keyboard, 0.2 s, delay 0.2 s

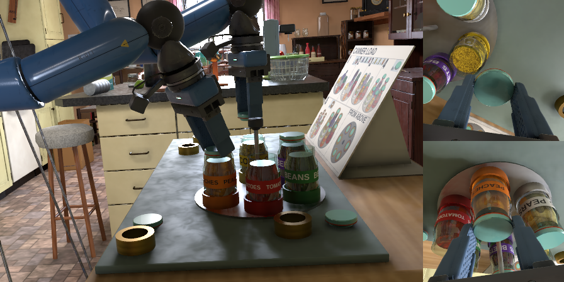R -3 167 763, 33 92 20, -52 0 85, 46. L 71 136 934, 0 100 0, -33 0 95, 47. Base. Camera 290, -1 20 98, 100 7 0

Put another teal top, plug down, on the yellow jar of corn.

R> z18 L> x4
